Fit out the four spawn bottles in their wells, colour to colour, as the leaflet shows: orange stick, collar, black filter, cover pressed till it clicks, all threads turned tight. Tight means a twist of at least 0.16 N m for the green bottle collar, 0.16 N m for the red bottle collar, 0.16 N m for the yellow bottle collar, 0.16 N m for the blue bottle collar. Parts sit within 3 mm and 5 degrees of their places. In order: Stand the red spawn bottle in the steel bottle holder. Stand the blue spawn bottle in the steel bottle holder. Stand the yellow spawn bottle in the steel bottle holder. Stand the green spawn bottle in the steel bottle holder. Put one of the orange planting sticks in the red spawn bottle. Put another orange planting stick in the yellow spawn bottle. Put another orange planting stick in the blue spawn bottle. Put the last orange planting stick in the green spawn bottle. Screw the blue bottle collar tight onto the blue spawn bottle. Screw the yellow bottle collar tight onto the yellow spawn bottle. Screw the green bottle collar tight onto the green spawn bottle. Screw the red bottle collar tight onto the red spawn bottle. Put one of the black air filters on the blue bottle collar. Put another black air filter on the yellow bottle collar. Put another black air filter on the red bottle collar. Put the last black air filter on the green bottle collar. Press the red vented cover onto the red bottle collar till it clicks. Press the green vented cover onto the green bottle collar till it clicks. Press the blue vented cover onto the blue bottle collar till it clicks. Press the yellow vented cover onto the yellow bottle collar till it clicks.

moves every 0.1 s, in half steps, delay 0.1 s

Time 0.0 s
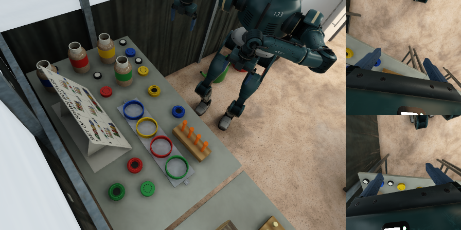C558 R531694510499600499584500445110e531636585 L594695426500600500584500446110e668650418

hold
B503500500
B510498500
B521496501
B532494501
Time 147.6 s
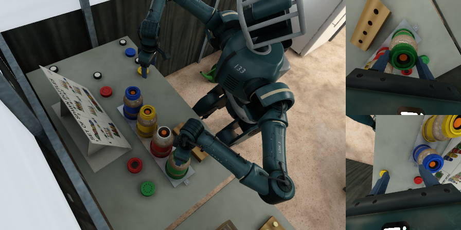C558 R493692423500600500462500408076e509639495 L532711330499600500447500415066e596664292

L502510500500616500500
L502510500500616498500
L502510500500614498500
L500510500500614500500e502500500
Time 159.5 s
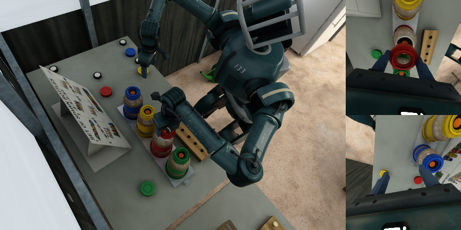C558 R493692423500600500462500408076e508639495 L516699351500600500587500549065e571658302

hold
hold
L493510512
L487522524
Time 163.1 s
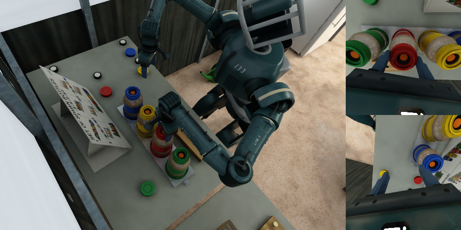C558 R493691423500600500462500408076e508638495 L514710354500600500465500594065e567667303

L500510500500614500500e500506500
L500510500500604500500e500508500
L500510500502586500511e502502500
L500510500500550500500e500502500
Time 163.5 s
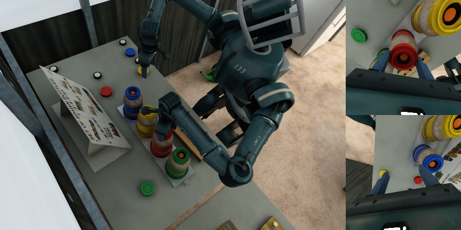C558 R493692423500600500462500408076e509639495 L514710354499600500543500591065e568667303

L500508500500520500500
hold
L500498500500494500500
L500494500500464500500
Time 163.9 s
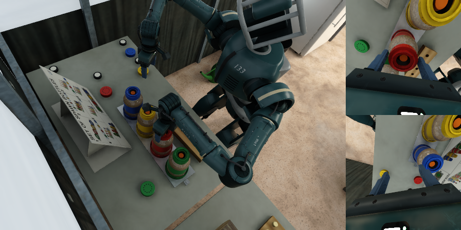C558 R493691423500600500462500408076e509639495 L514711354500600500556500583076e568668303

L500492500500432500500
L500494500500408500500
L500498500500394500500
L500500500500388500500e502492500
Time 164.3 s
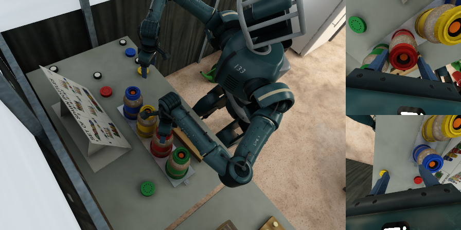C558 R493692423500600500462500408076e509639495 L514710354500600500494500600076e568668303

L500500500500386500500
L500500498500386500500
L500500500500386500500
L500500500500386500500
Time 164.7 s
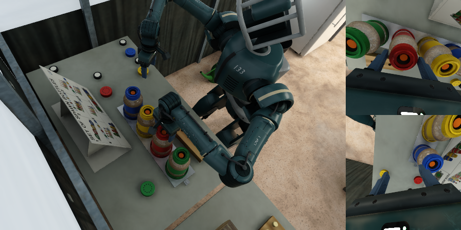C558 R493691423500600500462500408076e509639495 L514710354500600500427500569076e568667303

L500500500500386500500e500494500
L500500500500386500500
L500500500500386500500
L500502500500386500500e500496500
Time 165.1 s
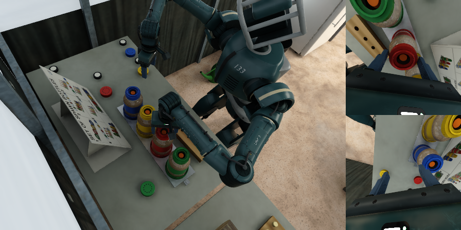C558 R493692423500600500462500408076e509639495 L514710354500600500401500490076e568666303

L500500500500386500500
L500500500500386500500
L500502500500386500500e502492500
L500500500500386500500
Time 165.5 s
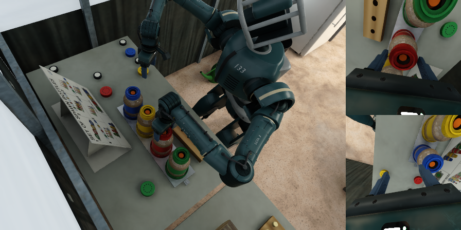C558 R493692423500600500462500408076e508638495 L514710354500600500443500418076e568666303

L500498500500386500500
L500500500500388500500
L500502500500388500500
L500500500500386500500e500496500
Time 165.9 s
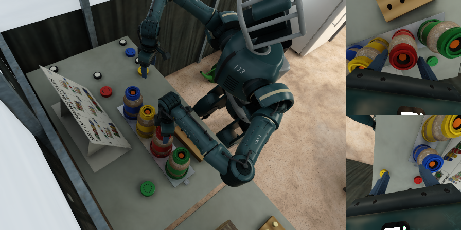C558 R493692423500600500462500408076e509639495 L514710354500600500534500406076e568665303

L500500500500386502500
L500500500500386502500
L500500500500386500500e502490500
L500500500500386500500
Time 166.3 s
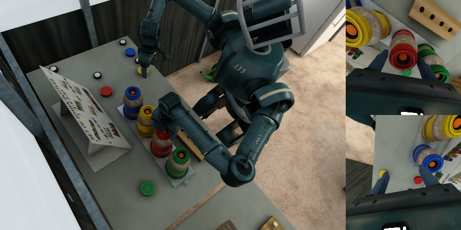C558 R493692422500600500462500408076e509639495 L514710354500600500589500455076e568664303

L500500500500388500500
L500500500502398500500
L500500500500416500474
L500500500500452500500
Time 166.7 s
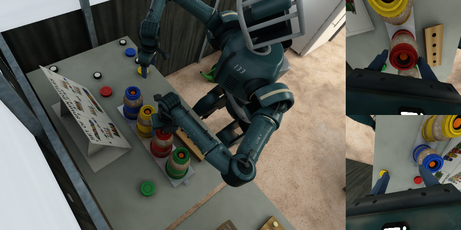C558 R493692423500600500462500408076e509639495 L514710354500600500595500531076e568663303

hold
L500500500500498500500
hold
hold
L500504500500534500500
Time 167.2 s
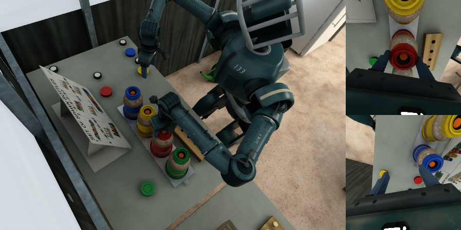C558 R493692423500600500462500408076e509639495 L514710354500600500590500544066e568663303

L500508500500572500500e500500500
L500510500500596500500e500500500
L500510500500608500500
L502510500500614500500
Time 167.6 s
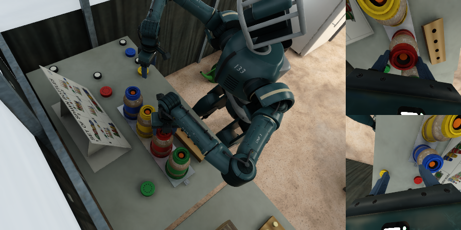C558 R493692423500600500462500408076e509639495 L514710354500600500600500491066e568663303

L502510500500614500500
L502510500500614500500
L502510500500616500500e500506500
L502510500500616500500e502498500
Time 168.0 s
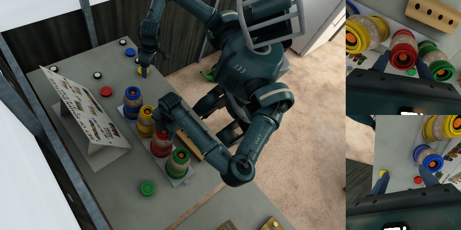C558 R493692423500600500462500408076e509639495 L514711354500600500568500426066e568664303

L502510500500616500500
L502510500500614498500
L501510498500614498500
L501510498500614498500
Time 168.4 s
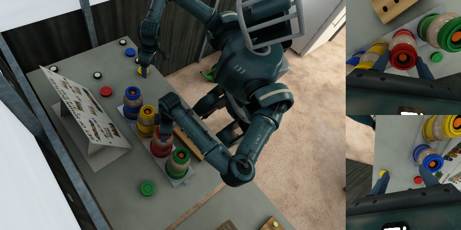C558 R493692423500600500462500408076e509639495 L514711354499600500478500402066e568665303

L501510498500616498500e501506498
L501510498500616500500e500502500
L501510498500614500500e502500500
L501510498500614498500
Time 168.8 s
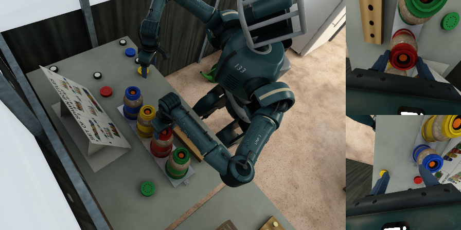C558 R493691423500600500462500408076e508638495 L514711354499600500417500444066e568665303

L501510498498616500500
L501510498498616500500
L500510498498614500500
L500510498500614500500e500502500
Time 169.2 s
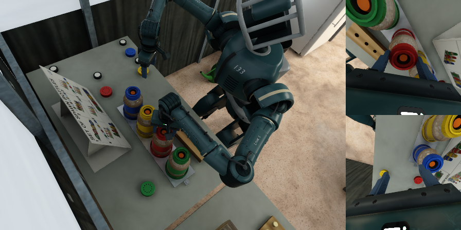C558 R493691423500600500462500408076e509639495 L514711354500600500407500536066e568667303

L500510498500616500500e503498497
L500510498500616500500
L500510498500616500500
L500510498500614500500
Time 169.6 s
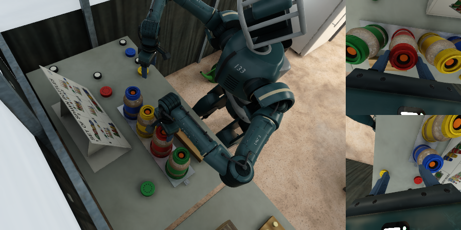C558 R493692423500600500462500408076e509639495 L514711354500600500456500590066e568666303

L500510498500612500500
L500510498500602500500e502504500
L500508498500586500510e502498500
L500508498500552500500
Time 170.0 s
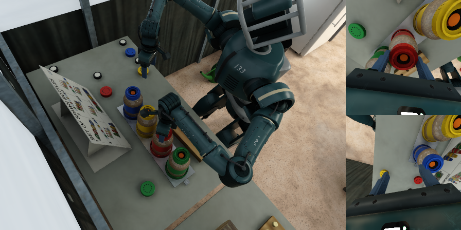C558 R493691423500600500462500408076e509638495 L514711354500600500534500594066e568668303

hold
hold
L500500502500496502500
L500496500500470500500
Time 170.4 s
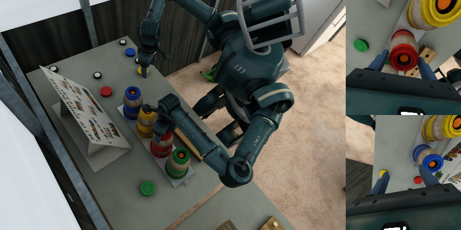C558 R493691423500600500462500408076e509639495 L514712354500600500554500584076e568668303

L500492500500442500500
L498494500500422500500
L500498500500410500500
L500502500500404500500e500496500
